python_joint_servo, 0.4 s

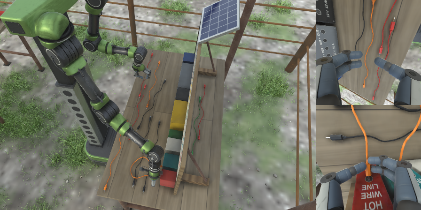R joints 26 21 56 -34 -63 -107, 528 -488 898, 0 10 -100, -5 99 10, 5, tips 0 -13 127, 12 8 130, -12 11 131. L joints -5 -25 118 3 -110 5, 320 193 972, 38 -3 -92, -92 0 -38, 24, tips 0 21 129, 12 -20 131, -12 -20 130. Torso joints 838. Base. Camera 612 -872 2248, -10 55 -83, 98 18 0
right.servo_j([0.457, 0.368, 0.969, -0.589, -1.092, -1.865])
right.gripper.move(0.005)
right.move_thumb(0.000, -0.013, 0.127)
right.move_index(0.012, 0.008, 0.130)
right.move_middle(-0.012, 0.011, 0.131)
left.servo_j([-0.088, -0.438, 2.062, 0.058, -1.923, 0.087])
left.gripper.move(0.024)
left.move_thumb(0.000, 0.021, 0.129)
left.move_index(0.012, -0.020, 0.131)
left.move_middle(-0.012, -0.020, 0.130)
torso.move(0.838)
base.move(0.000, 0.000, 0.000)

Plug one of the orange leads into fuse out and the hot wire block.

right.servo_j([0.455, 0.378, 0.957, -0.590, -1.092, -1.861])
right.gripper.move(0.000)
right.move_thumb(0.000, -0.006, 0.124)
right.move_index(0.012, 0.003, 0.127)
right.move_middle(-0.012, 0.002, 0.126)
left.servo_j([-0.088, -0.436, 2.061, 0.057, -1.924, 0.086])
left.gripper.move(0.025)
left.move_thumb(0.000, 0.022, 0.129)
